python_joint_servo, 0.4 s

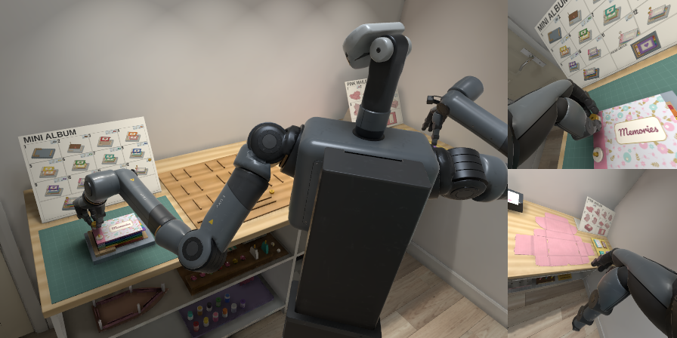R joints 27 79 -12 130 65 -82 50, 538 -283 338, 0 0 -100, 100 0 0, 96, tips 17 -13 122, 29 106 123, 6 107 125, -18 107 121. L joints -42 19 61 105 40 -63 9, 52 736 85, -1 0 -100, -43 -90 0, 12, tips 17 -32 123, 25 -59 124, 6 -61 125, -13 -40 59. Torso joints 719. Base. Camera -700 115 847, 84 15 -52, 21 -97 7
right.servo_j([0.471, 1.386, -0.209, 2.265, 1.127, -1.425, 0.867])
right.gripper.move(0.096)
right.move_thumb(0.017, -0.013, 0.122)
right.move_index(0.029, 0.106, 0.123)
right.move_middle(0.006, 0.107, 0.125)
right.move_ring(-0.018, 0.107, 0.121)
left.servo_j([-0.729, 0.332, 1.057, 1.841, 0.691, -1.091, 0.163])
left.gripper.move(0.012)
left.move_thumb(0.017, -0.032, 0.123)
left.move_index(0.025, -0.059, 0.124)
left.move_middle(0.006, -0.061, 0.125)
left.move_ring(-0.013, -0.040, 0.059)
torso.move(0.719)
base.move(0.000, 0.000, 0.000)

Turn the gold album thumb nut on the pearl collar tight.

right.servo_j([0.477, 1.384, -0.215, 2.265, 1.125, -1.428, 0.869])
left.servo_j([-0.819, 0.610, 1.122, 1.477, 1.508, -1.256, -0.962])
left.gripper.move(0.000)
left.move_thumb(0.018, -0.042, 0.120)
left.move_index(0.024, -0.055, 0.123)
left.move_middle(0.006, -0.057, 0.123)
left.move_ring(-0.013, -0.041, 0.058)
